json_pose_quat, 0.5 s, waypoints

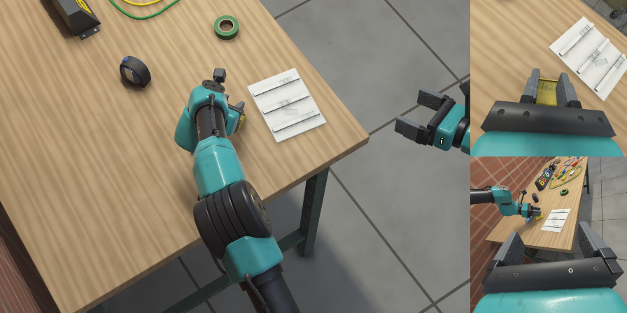R 535 -273 201, 88 44 -17, 39 -88 -26, 94. L 821 2 39, 40 -66 -63, -85 -52 1, 31. Camera 0 426 1617, 40 -21 -89, -50 -87 -2
{"right": {"position": [0.535, -0.273, 0.201], "rotation": [0.228, -0.760, -0.076, -0.603], "gripper": 0.094}, "left": {"position": [0.821, 0.002, 0.039], "rotation": [0.212, 0.790, -0.440, 0.371], "gripper": 0.031}}

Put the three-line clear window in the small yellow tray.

{"left": {"position": [0.823, 0.002, 0.024], "gripper": 0.027}}
